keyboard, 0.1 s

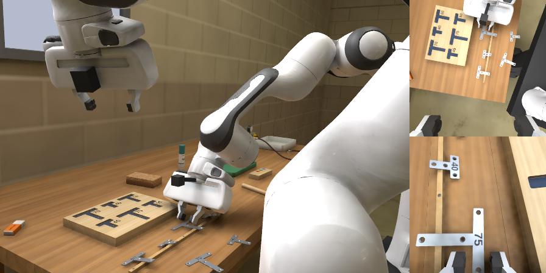R -27 362 844, -30 82 -49, -80 6 59, 26. L -167 54 612, 18 92 34, 93 -5 -36, 80. Camera 379, 1 17 99, 100 -5 0

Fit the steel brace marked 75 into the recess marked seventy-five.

R> x7
